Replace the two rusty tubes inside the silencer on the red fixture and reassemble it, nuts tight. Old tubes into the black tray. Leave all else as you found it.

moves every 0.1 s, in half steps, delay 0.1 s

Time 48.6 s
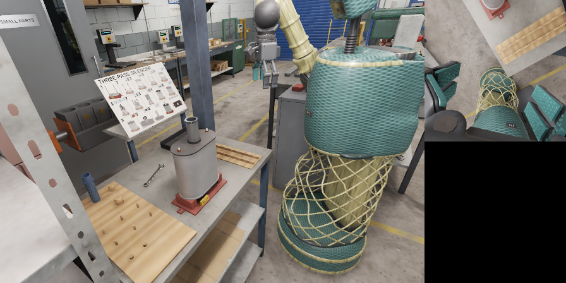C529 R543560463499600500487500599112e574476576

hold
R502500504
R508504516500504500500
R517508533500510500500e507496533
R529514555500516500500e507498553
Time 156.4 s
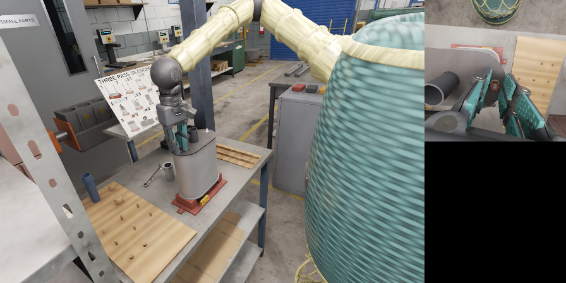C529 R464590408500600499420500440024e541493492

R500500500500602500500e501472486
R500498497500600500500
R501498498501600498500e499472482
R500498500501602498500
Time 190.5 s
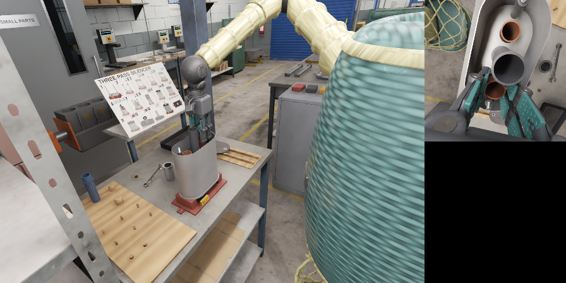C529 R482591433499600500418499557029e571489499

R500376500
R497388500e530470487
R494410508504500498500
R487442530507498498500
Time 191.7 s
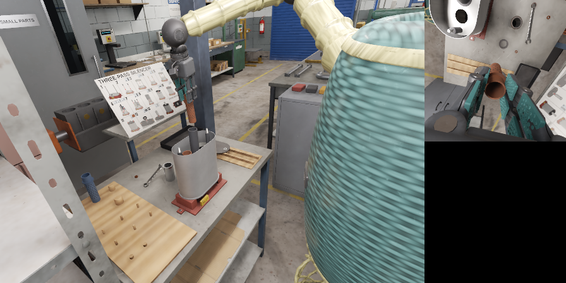C529 R467570471504597523417491555029e572484497

R462566604527500498500e452512497
R463566602527498498500e448514496
R464568601527498498500e445518496
R466570602525498497500e441522495
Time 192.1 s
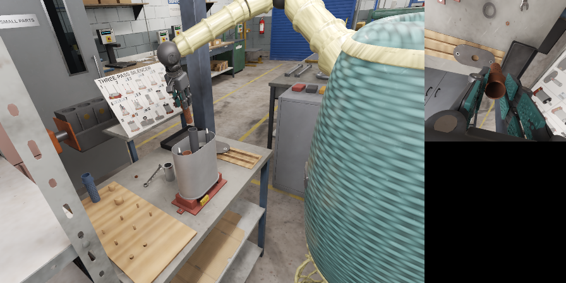C529 R460583492507592538417484553029e564486496

R467572600525498497500e441526495
R471574598524498498500e441532495
R475576596521498498500e444538498
R480576590518498499500e447544500
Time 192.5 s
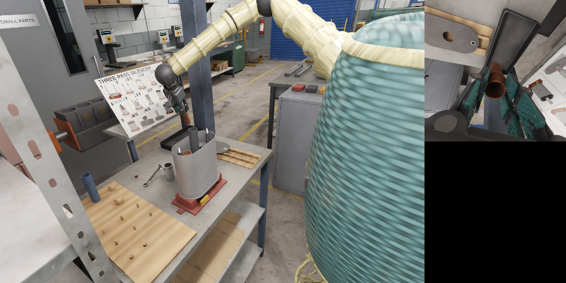C529 R453599514510584554416478549029e551492495

R486574582516498499500e454544501
R495562564511498498500e469538501
R501544541507500500500e482530504
R503522520504500501500
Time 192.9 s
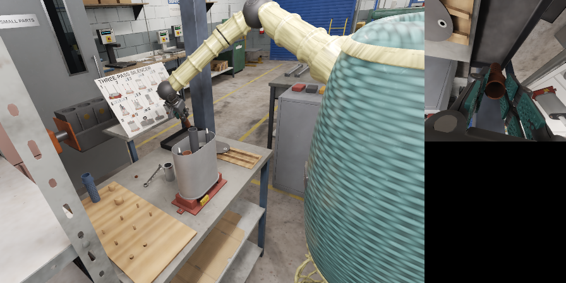C529 R450615533511577563415475546029e541501496

hold
hold
hold
R501498498
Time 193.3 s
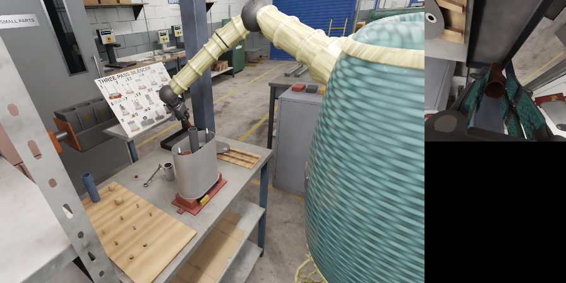C529 R450618535511576564415474546029e540503496

hold
R501500498
hold
hold
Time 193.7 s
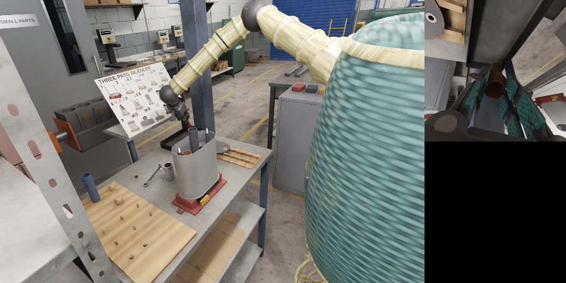C529 R450619535511576564415474546029e540503496

hold
R503510512
R505524524
R505534529
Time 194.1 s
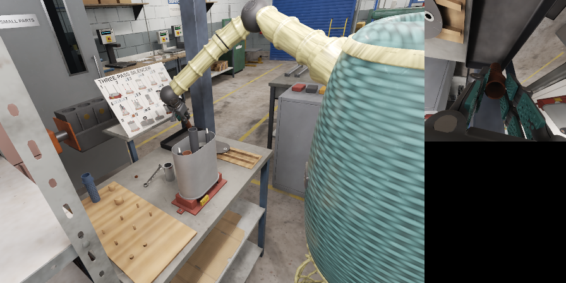C529 R451621538511576564415474546029e540505496

R505532526e497524508
R501528516e494522505
R494526501e486518499
R485524486e475516493
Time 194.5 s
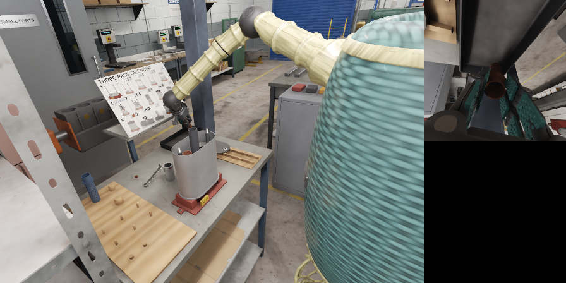C529 R451628542511576564415474546029e538510497

R478528476e470516490
R477534475e467522490
R478538476
R478542479
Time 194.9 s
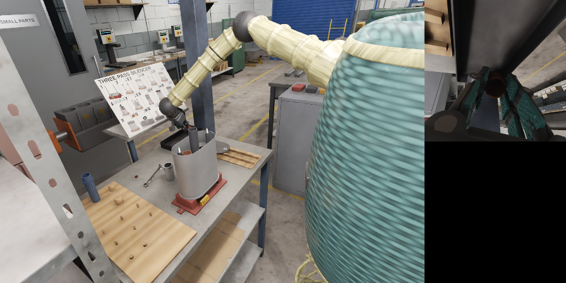C529 R446633538512574566415474545030e531512495

R479546484
R481548488
R486546492
R494532495
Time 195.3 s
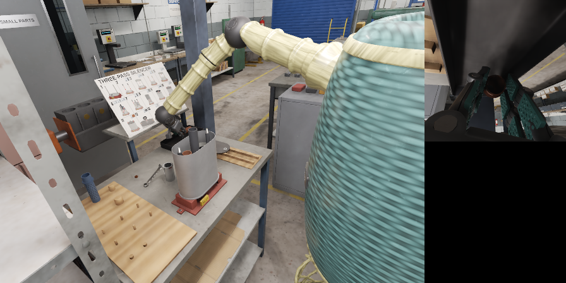C529 R441642534512573567415473545031e522518491

hold
hold
hold
R500500500501500498500
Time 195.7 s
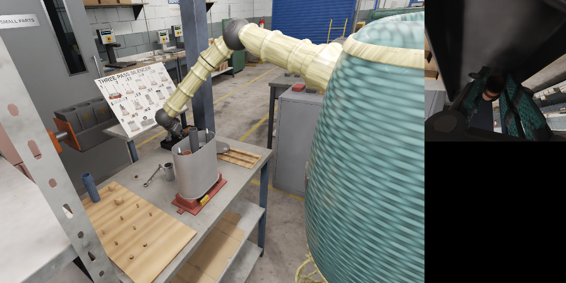C529 R441643534511574566414473544031e522519491

hold
hold
R501498498499500502500
hold
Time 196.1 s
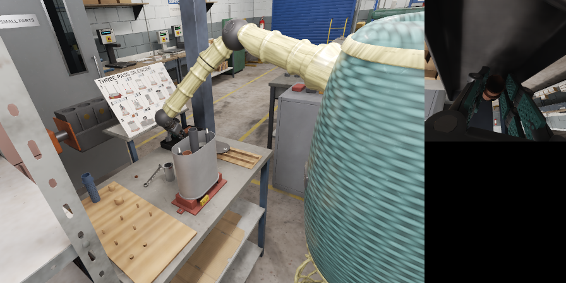C529 R441643534511573567414473544030e521518490

hold
hold
R500498497500500500500
hold
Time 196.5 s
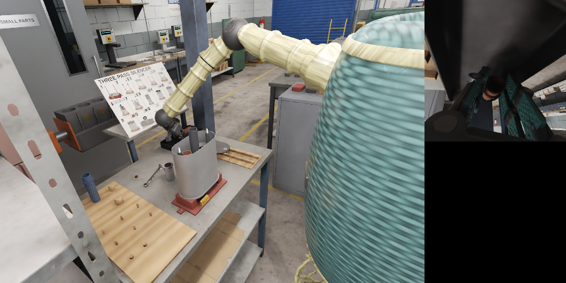C529 R441643534511573567414473544030e521518490

hold
R500498500
R500500500500500500510
hold
hold
